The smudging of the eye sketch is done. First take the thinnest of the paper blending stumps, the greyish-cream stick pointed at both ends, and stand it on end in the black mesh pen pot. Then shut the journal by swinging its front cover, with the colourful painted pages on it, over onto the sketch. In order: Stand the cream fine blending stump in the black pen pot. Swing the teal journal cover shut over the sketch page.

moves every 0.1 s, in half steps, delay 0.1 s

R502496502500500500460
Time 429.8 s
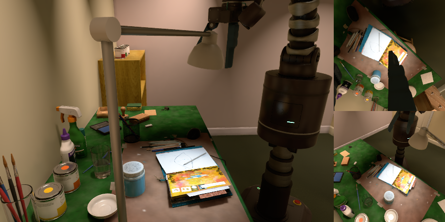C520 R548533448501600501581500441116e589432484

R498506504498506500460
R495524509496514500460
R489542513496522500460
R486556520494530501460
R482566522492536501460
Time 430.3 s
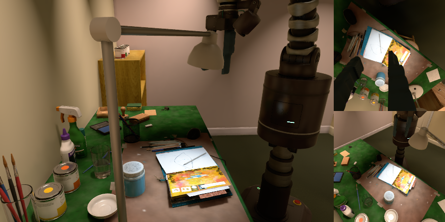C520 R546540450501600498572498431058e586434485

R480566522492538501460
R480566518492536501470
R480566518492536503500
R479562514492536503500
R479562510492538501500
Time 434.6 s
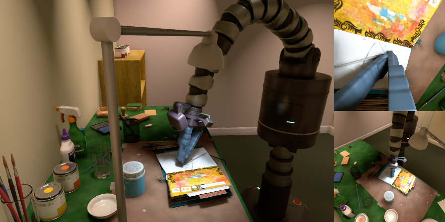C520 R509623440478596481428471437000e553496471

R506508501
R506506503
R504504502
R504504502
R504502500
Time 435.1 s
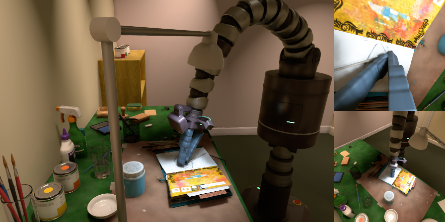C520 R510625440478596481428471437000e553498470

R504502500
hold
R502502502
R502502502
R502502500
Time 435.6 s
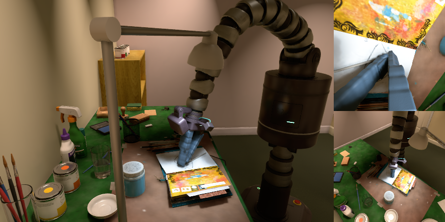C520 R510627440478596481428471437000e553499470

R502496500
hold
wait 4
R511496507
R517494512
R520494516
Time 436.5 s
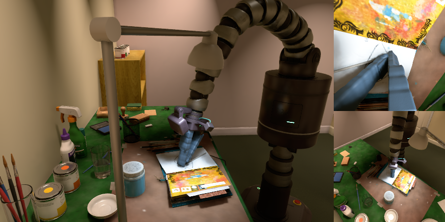C520 R511627440478596481428471437000e553499471

R520494516
R520496516
R522496518
R524496520
R522496520
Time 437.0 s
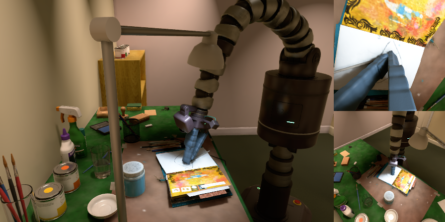C520 R516627445478596481428471437000e555497474

R520498518
R522498518
R524498518
R520496514
R509496509
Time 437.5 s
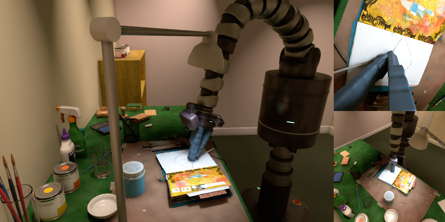C520 R522627450478596481428471437000e556495478

hold
R502496500
hold
R502494500
R502486500e500490498
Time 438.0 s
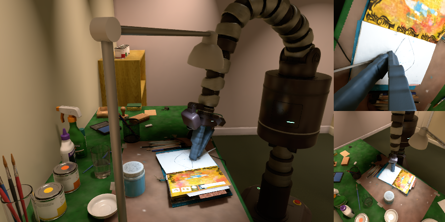C520 R523626451478596481428471437000e556495478

R502470500e500476498
R502456500e500460498
R502452502e500456498
R502454502e500458498
R502464500e500468500
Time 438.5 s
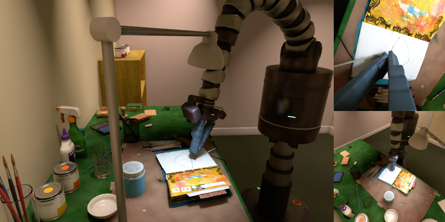C520 R523618451478596481428471437000e556487478

R502480500
hold
hold
hold
hold
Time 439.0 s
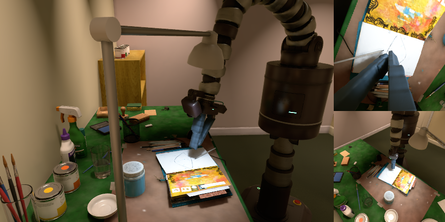C520 R523614451478596481428471437000e556482478

R506498503496508500515
R511498507490516501500
R513498511486522501500
R518500514484526502500
R518500514482528502500
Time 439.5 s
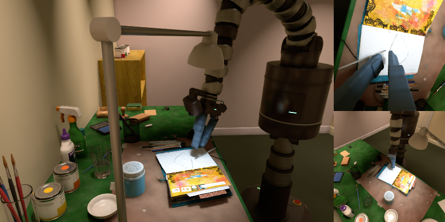C520 R525614453475594477420466450015e556483484

R520500514480530500500
R520500514480530500500
R518500516480530502500
R522502516480530500500
R520502514480528500500
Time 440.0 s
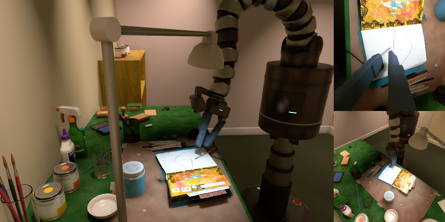C520 R529615457466588468411459482015e558489502

R518502514478526500500
R520502514476526498500
R515500513476526498500e533560583
R513502511474524499500e530556575
R515502511472522499500e532562573
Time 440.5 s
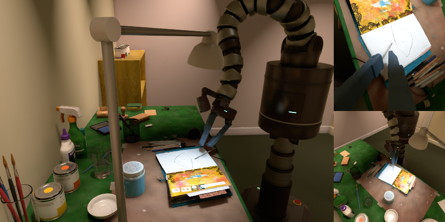C520 R533616460457581460410459514015e564503525

R515502513472522499500e529558567
R515502511470522499500e526556560
R515502509470520499500e526554554
R515502509470518499500e525554548
R515500509470518499500e527552544
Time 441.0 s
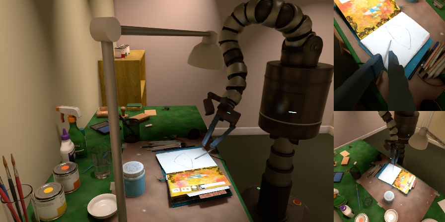C520 R537618463448569449416468544015e572519542

R515502511472520499500e524550534
R513500511470520499500e513548525
R515502509470518499500e502546516
R511502511470520499500e497546506
R513502509472520499500e504548504
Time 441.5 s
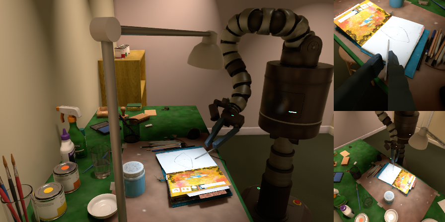C520 R540619466439554443426485566015e576533550

R513498507476518500500
R513500507482514500500
R507498505486510499500
hold
hold
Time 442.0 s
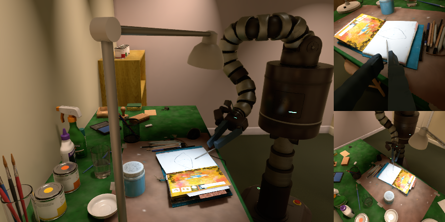C520 R542620467432544442435500576015e578543551

hold
hold
hold
R502498502
hold
R502498502
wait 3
R502500498
R502502496
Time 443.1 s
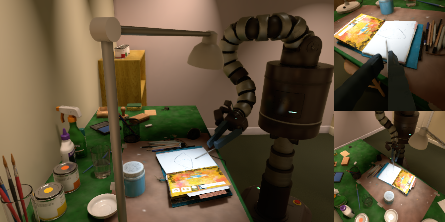C520 R542620468432544442435500576015e578544551

R501502494
R502502496
R502504498
R502506500
R502508500
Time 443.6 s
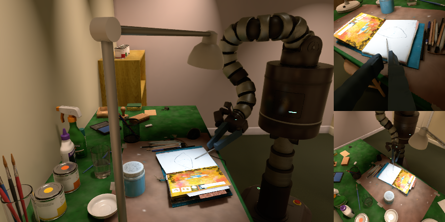C520 R542622467432544442435500576015e577544548

R502508500
R502506500
R500506500
R500506500
R502504500498500500500
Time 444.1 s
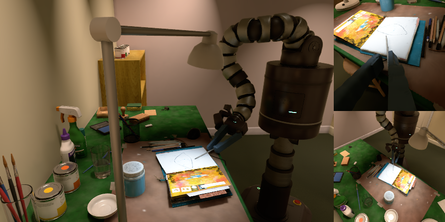C520 R542625467432544442435500576015e575546544

R504502500
R502504500
R502496500500500500500
hold
hold
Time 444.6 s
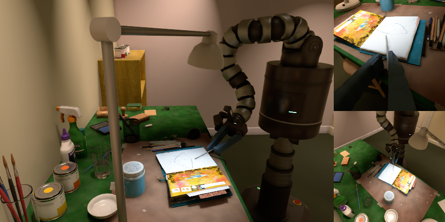C520 R542626467432543441435500576015e575547543

hold
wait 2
R502498502500500500485
hold
hold
R502496500502500500500
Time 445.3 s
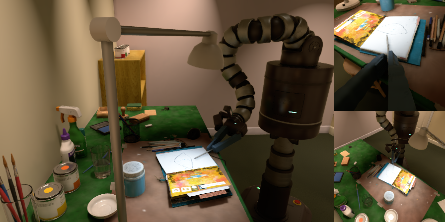C520 R542626467432543441435501576004e575547544

hold
hold
R500476502502500502500
R496456504506498501500
R487456507514492503500
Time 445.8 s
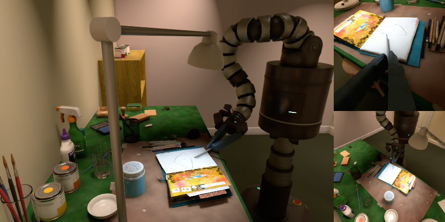C520 R542623467431545443435498576003e576546545

R479468512523484506500e491448531
R473470515529480507500e482440520
R472470517533482507500e485432514
R472470517533482507500e480432502
R470472517533482509500
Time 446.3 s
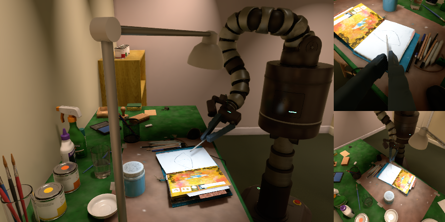C520 R535615470437556446426477563003e575531553

R468472519533482509500
R470470517533484509500
R472470517533484507500
R469472515533484507500
R470472517533484509500
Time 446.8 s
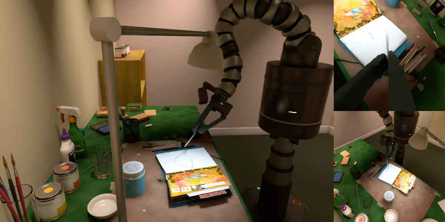C520 R526608475441567454419455538003e566509546

R468470517533484509500
R470470517535484509500
R470468517535484509500
R471470515533486507500
R470470517533484507500
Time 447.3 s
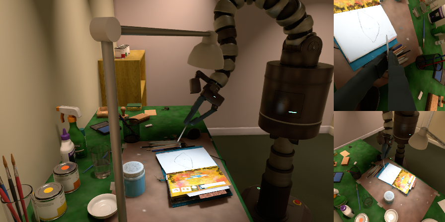C520 R517600480442575467419441508003e560488529

R468470517535482507500
R466470520533482507500
R460468518533480507500
R458468520531478505500
R456468523529478505500
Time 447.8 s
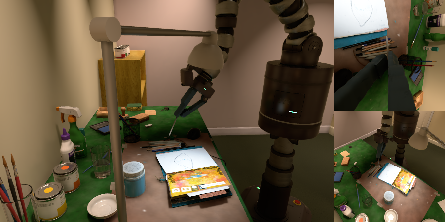C520 R506592485443579479425439474003e560473511

R454468525529476505500
R450470525528474503500
R448470527526472501500
R445468528524472500500
R445470528524472500500
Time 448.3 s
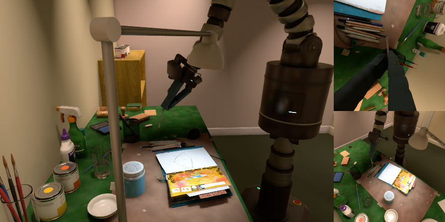C520 R491585492446583485437448442003e558465507

R442468526524470500500
R439464528524470500500
R439464532522470500500
R439466530522472500500
R435466533526470499500e477512486
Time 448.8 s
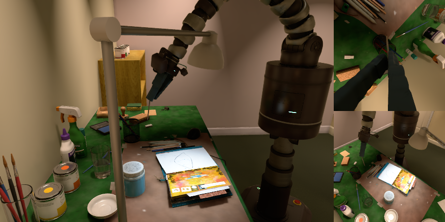C520 R475577500452586487457463417003e552464521

R431466537528470499500
R437472531526470499500
R439470528524472500500
R442486524524472500500
R446500520520472500500
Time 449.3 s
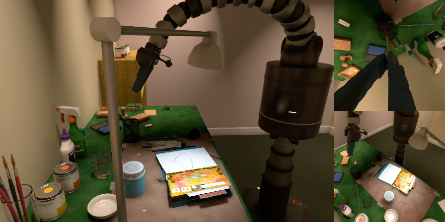C520 R457570509457590493484485403003e544469516

R467522507512482501500
R488534501506492501500
R498520496
hold
hold
